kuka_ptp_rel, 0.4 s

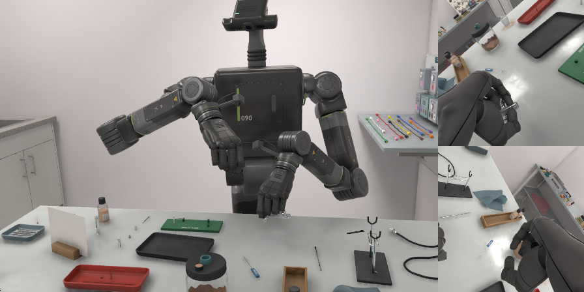R joints 70 39 -57 115 59 -82 36, 468 -92 203, 5 3 -100, 86 50 6, 4, tips 17 33 107, 18 61 108, 6 44 74, -10 40 66, -21 39 59. L joints 21 13 -40 125 17 -91 27, 367 -4 46, -2 -15 -99, -89 44 -4, 0, tips 18 -35 106, 19 -54 108, 7 -45 63, -10 -43 56, -22 -42 51. Torso joints 368. Base. Camera 1378 -68 502, -97 -5 -24, -4 100 -4

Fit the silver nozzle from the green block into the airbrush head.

R: PTP_REL {A1 -0.06, A2 0.05, A3 0.00, A4 0.03, A5 -0.02, A6 0.06, A7 -0.01}
R: GRIP(4.0)
L: PTP_REL {A1 -2.52, A2 0.49, A3 -1.82, A4 -3.39, A5 -2.97, A6 4.16, A7 5.21}
L: SET_thumb({thumb_x -2.4, thumb_y 10.0, thumb_z 8.0})
L: SET_index({index_x -2.0, index_y -7.1, index_z 7.1})
L: SET_middle({middle_x 0.0, middle_y 0.1, middle_z -2.0})
L: SET_ring({ring_x 0.5, ring_y -1.5, ring_z -1.7})
L: SET_little({little_x -0.5, little_y -1.0, little_z -1.4})
